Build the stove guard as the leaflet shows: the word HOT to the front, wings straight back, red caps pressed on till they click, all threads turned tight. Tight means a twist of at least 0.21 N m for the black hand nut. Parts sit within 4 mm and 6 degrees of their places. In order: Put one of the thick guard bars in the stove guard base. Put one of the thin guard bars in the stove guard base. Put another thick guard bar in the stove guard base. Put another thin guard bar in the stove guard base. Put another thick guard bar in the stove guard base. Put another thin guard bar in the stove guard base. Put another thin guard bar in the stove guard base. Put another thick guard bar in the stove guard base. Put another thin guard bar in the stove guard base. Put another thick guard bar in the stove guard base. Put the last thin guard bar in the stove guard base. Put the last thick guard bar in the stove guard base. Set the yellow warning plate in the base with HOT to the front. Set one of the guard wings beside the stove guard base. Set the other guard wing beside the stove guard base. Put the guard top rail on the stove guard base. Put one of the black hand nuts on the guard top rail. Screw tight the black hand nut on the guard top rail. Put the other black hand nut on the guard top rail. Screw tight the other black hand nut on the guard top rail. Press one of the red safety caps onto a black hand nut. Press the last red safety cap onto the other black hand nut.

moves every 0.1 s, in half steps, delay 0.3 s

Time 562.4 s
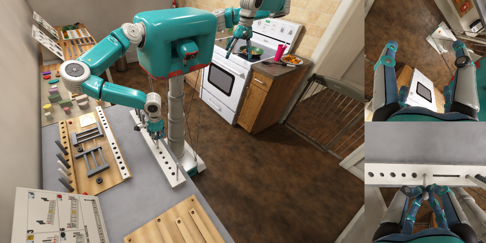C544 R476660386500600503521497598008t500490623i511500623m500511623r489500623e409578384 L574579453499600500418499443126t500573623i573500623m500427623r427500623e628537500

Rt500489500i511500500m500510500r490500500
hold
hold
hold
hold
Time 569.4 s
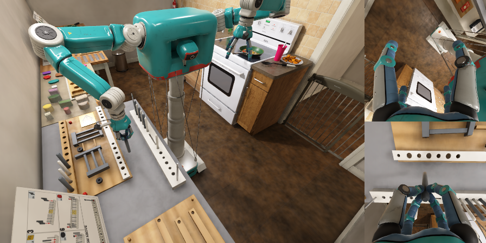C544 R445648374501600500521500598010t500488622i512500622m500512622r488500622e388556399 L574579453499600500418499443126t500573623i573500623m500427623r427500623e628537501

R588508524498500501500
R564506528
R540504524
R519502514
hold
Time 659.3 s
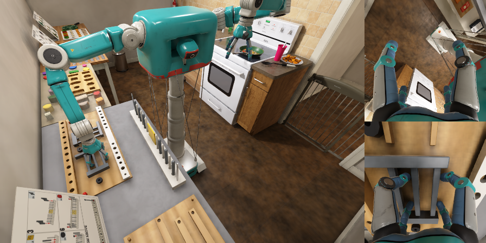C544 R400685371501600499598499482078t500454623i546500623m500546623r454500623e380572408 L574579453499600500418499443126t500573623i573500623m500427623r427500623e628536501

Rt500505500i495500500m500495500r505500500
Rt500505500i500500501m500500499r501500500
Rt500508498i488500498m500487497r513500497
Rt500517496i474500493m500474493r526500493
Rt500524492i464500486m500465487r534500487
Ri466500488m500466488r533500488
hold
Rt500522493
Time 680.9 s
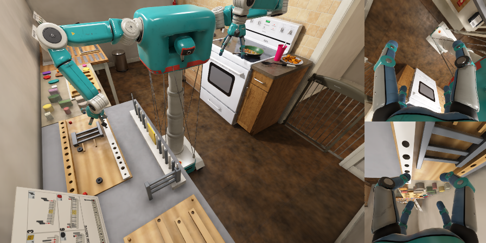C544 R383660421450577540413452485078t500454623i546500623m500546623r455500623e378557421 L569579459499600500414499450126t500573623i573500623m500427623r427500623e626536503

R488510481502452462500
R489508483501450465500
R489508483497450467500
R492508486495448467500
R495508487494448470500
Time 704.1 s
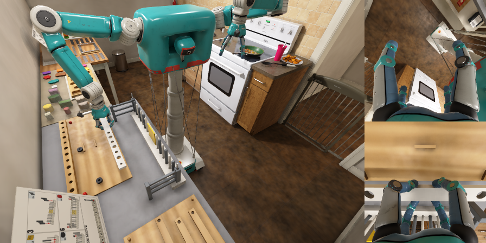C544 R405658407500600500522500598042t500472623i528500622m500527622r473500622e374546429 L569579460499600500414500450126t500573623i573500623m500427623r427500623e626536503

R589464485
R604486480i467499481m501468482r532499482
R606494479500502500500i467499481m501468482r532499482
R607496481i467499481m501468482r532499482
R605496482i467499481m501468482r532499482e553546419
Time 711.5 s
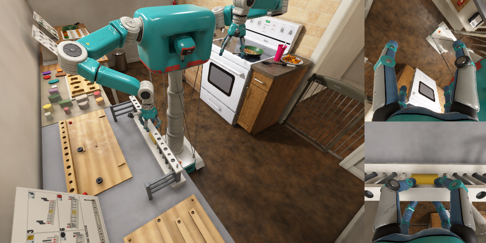C544 R467656402500600500523500597053t500466623i533500623m500533623r468500623e403568400 L569579460499600500414499450126t500573623i573500623m500427623r427500623e626536503

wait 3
R499494503
R499478503
R500460500
R500440500
R501426502
R499434503
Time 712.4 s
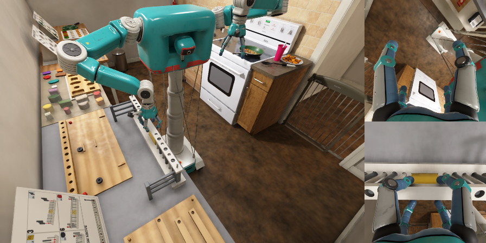C544 R467655402500600500523500597062t500462623i538500623m500538623r463500623e403567400 L569579460499600500414499450126t500573623i573500623m500427623r427500623e626536503

R499452503
R498474501
hold
R500498500
hold
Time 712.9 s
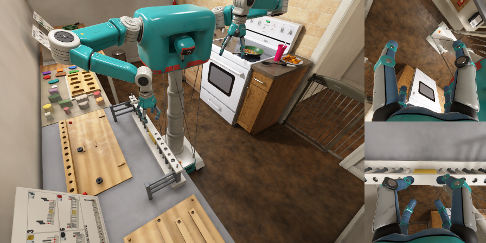C544 R467639402500600500523500597062t500462623i538500623m500538623r463500623e400558402 L569579460499600500414499450126t500573623i573500623m500427623r427500623e626536503

hold
hold
hold
R500498500
hold
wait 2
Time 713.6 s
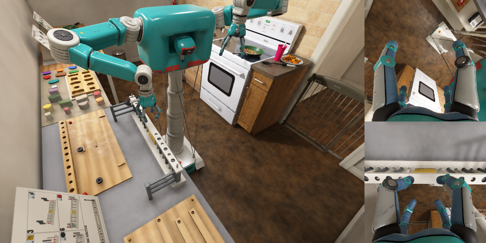C544 R467638402500600500523500597062t500462623i538500623m500538623r463500623e399558402 L569579460499600500414499450126t500573623i573500623m500427623r427500623e626536503

B505500502
B517500506
B531500513
B539501521
B538502525
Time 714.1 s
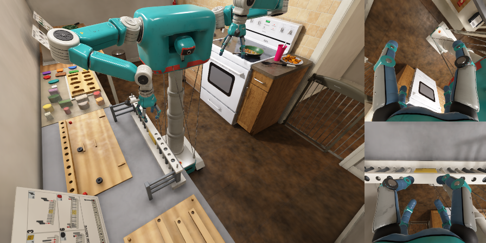C544 R467638401500600500523500597062t500462623i538500623m500538623r463500623e400558401 L569579459500600499413499450126t500573623i573500623m500427623r427500623e626536502

R503498501 B529502522
R494494511 B515503512
hold
hold
hold
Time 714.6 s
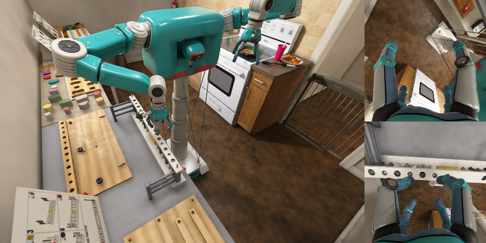C544 R482639382499600501518499598062t500462623i538500623m500538623r463500623e414558381 L582580445499600501416499446126t500573623i573500623m500427623r427500623e635536493

hold
hold
hold
R494494507500500500500
hold
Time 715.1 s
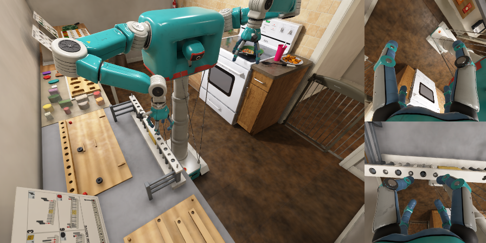C544 R483638382500600500517500598062t500462623i538500623m500538623r463500623e415558379 L582579445499600500416499445126t500573623i573500623m500427623r427500623e636536493

hold
R485506485t500504500i496500500m500496500r504500500 B500500500
R462516472503500501500t500511500i489500500m500489500r511500500
R438528456505502502500t500506498i490500498m500491498r510500498
R421538440507502501500t500502500i498500500m500498500r502500500
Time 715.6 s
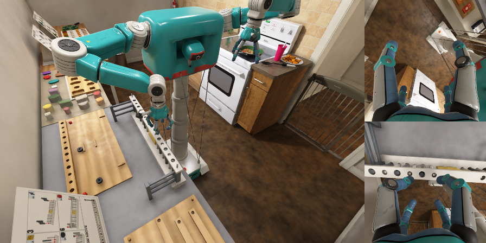C544 R482638382500600500518500598062t500462623i538500623m500538623r463500623e415558380 L581579446499600500416499445126t500573623i573500623m500427623r427500623e636536493

R411544431506502500500t500501500i498500500m500499500r502500500
R405546429504502500500t500511497i486500496m500486496r514500495
R398546432t500502501i498500501m500498501r502500501
R395546435500502500500t500504499i494500499m500495499r506500499
R394546438499502498500t500510497i485500495m500486495r514500495
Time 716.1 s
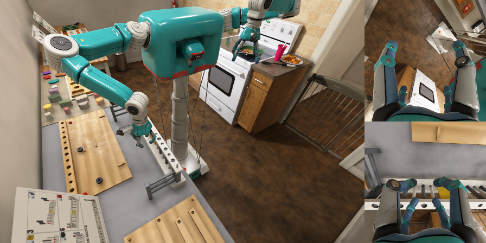C544 R463648367499600506519495598046t500470623i529500623m500530622r471500623e406557385 L581579446499600500416499445126t500573623i573500623m500427623r427500623e636536493

R395544440t500499501i503500501m500502501r497500501e490510508
R395542446496500500500
R399540449493500499500
R407536459494500500500
R423534467494500500500
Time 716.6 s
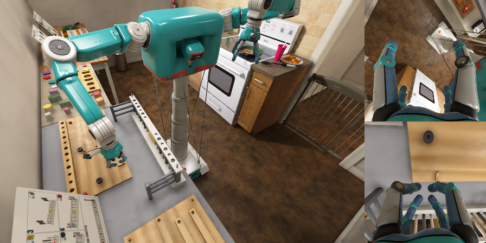C544 R434662349500600506521494598028t500478622i519500621m500519621r481500621e401560389 L581579446499600500416499445126t500573623i573500623m500427623r427500623e636536493

R456536482494500500500
R480536493
R493522499
hold
hold
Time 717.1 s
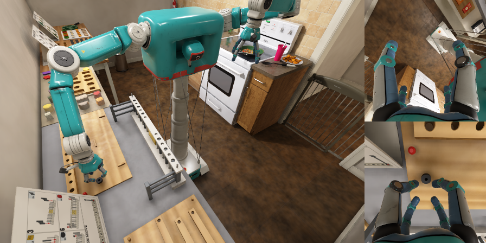C544 R415673339500600500521499598039t500473623i527500623m500526623r474500623e400568389 L581579446499600500416499445126t500573623i573500623m500427623r427500623e636536493

hold
hold
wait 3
R499510503
R496524502
R496532502
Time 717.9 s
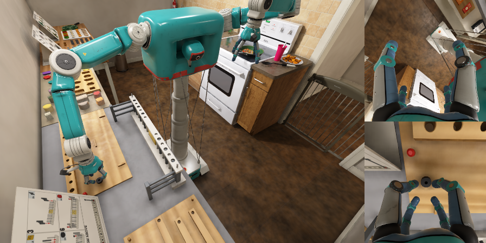C544 R414675339500600500521500598039t500473623i527500623m500526623r474500623e401570389 L581579446499600500416499445126t500573623i573500623m500427623r427500623e636536493

R498534501
R499532503
R499524503
R498512501
hold
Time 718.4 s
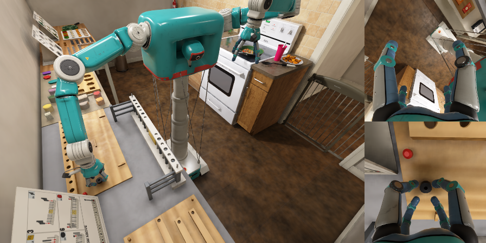C544 R414681339500600500522500598039t500473623i527500623m500526623r474500623e403576388 L581579446499600500416499445126t500573623i573500623m500427623r427500623e636536493

hold
hold
hold
hold
R502496499
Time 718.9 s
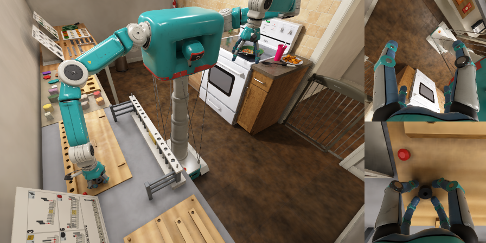C544 R414685339500600500522500598039t500473623i527500623m500526623r474500623e404579388 L581579446499600500416499445126t500573623i573500623m500427623r427500623e636536493

hold
hold
hold
Rt500509500i492500500m500492500r508500500
Rt500503499i498500499m500498499r502500499
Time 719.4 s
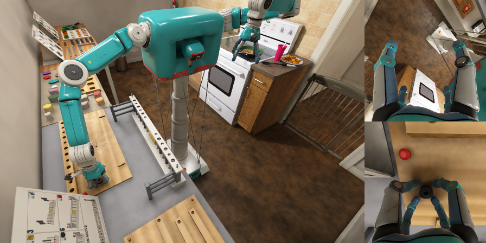C544 R414685339500600500522500598039t500473623i527500623m500526623r474500623e404579388 L581579446499600500416499445126t500573623i573500623m500427623r427500623e636536493

Rt500507497i489500496m500490496r510500496
Rt500505500i495500500m500496500r504500500
Rt500503501i498500501m500498501r502500501
Rt500499500i499500500m500499500r501500500
Rt500505496i490500495m500490495r510500495
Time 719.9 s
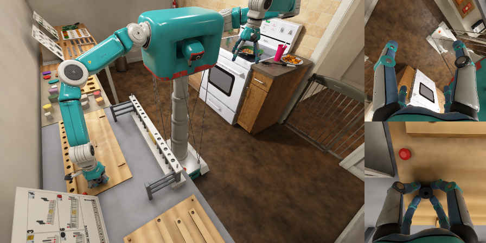C544 R414685339500600500522500598029t500479622i522500622m500521622r479500622e404579388 L581579446499600500416499445126t500573623i573500623m500427623r427500623e636536493

Rt500512493i482500490m500482490r518500490
Rt500513493i481500489m500482490r518500490
Rt500511494i483500490m500484491
hold
Rt500510495i484500492m500484492
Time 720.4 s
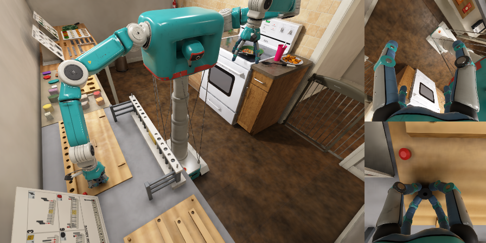C544 R414685339500600500521500598023t500481621i518500621m500518621r482500621e404579388 L581579446499600500416499445126t500573623i573500623m500427623r427500623e636536493

hold
hold
R499474503
R503452503499496498500
R519446503499474498500
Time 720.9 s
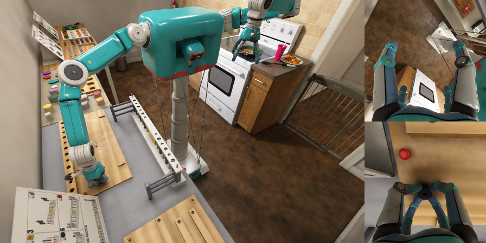C544 R414685339500600500522500598022t500482621i518500621m500517621r482500621e404579388 L581579446499600500416499445126t500573623i573500623m500427623r427500623e636536493

R537452506501450497500
R545458505503440497500
R547464504503438497500
R546468502502438499500
R546468500502438499500
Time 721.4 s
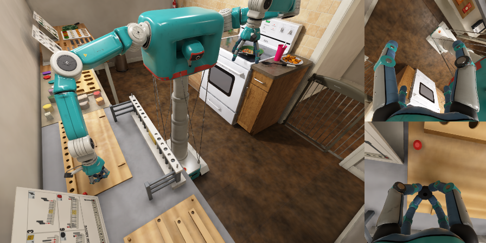C544 R418675340501600500502500600022t500482621i518500621m500517621r482500621e401571389 L581579446499600500416499445126t500573623i573500623m500427623r427500623e636536493

R545470499501440497500
R544470497503440497500
R543472495504438498500e518494486
R545472494501438497500e518492486
R545472494499438498500
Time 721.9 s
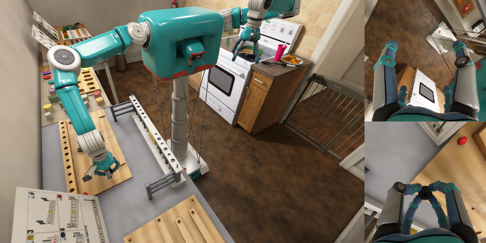C544 R431666340502600502446499584022t500482621i518500621m500517621r482500621e403567388 L581579446499600500416499445126t500573623i573500623m500427623r427500623e636536493

R543472493499438498500
R541470494499438498500
R541472494500438500500
R543472493499438498500
R543472493501438497500
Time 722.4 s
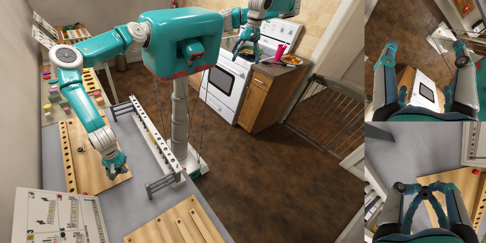C544 R444659338502600504408500539022t500482621i518500621m500517621r482500621e407565384 L581579446499600500416499445126t500573623i573500623m500427623r427500623e636536493

R543472493500438500500
R543472495499438498500
R543472495499438498500
R542474496500438500500
R542472496499438498500
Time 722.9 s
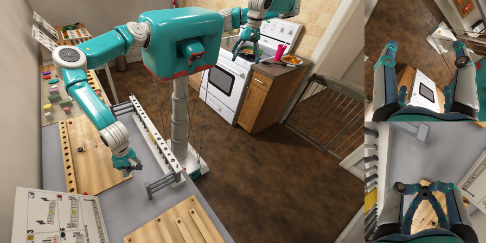C544 R454653336501600504401501486022t500482621i518500621m500517621r482500621e412565381 L581579446499600500416499445126t500573623i573500623m500427623r427500623e636536493

R542474498499438498500
R545474499499438498500
R545476499500438500500e528490488
R544476501498438501500
R546478500499438498500
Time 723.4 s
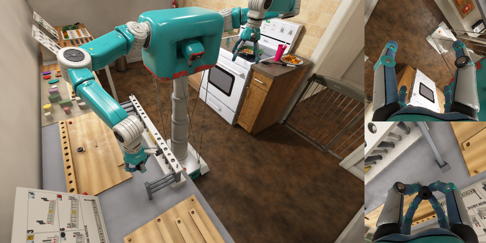C544 R467645335499600503430502428022t500482621i518500621m500517621r482500621e418565378 L581579446499600500416499445126t500573623i573500623m500427623r427500623e636536493

R546480502499438498500
R547480504500438500500
R548484506500438500500
R551486507499438498500
R553490508499438498500
